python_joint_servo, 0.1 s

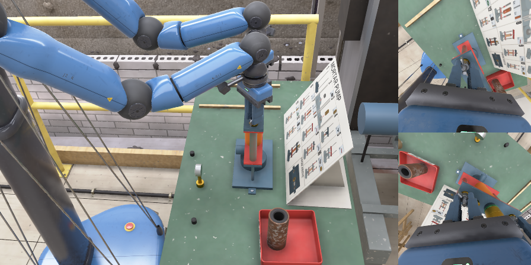R joints -19 37 70 0 -107 -12, 610 -31 286, 0 0 -100, -52 85 0, 19. L joints -9 36 72 0 -107 -127, 630 128 285, 0 0 -100, 70 -72 0, 19. Torso joints 818. Base. Camera 521 -893 1048, -6 73 -68, 100 1 -8
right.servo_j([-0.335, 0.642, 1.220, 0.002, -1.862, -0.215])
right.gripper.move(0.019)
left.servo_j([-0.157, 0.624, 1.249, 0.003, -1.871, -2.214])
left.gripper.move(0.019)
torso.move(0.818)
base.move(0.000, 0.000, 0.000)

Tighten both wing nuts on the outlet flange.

right.servo_j([-0.335, 0.643, 1.217, 0.002, -1.861, -0.198])
right.gripper.move(0.010)
left.servo_j([-0.157, 0.626, 1.248, 0.003, -1.872, -2.249])
left.gripper.move(0.010)
